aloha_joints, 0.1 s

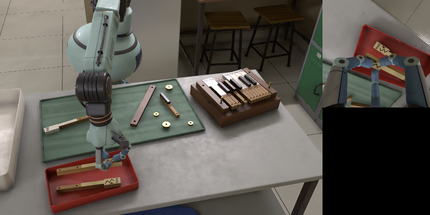R joints 87 69 39 15 67 72, 32 -723 67, 9 -8 -99, -96 -28 -6, 20, tips 0 -17 130, 17 7 132, -18 7 132. Torso joints 251. Base. Camera 192 -1398 818, -2 78 -63, 100 4 1
[1.518, 1.202, 0.683, 0.264, 1.172, 1.259, 0.14, 0.000, -0.017, 0.130, 0.017, 0.007, 0.132, -0.018, 0.007, 0.132, 0.251, 0.000, 0.000, 0.000]

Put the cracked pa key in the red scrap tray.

[1.524, 1.222, 0.646, 0.265, 1.181, 1.272, 0.04, 0.000, -0.017, 0.130, 0.010, 0.006, 0.128, -0.011, 0.006, 0.128, 0.251, 0.000, 0.000, 0.000]
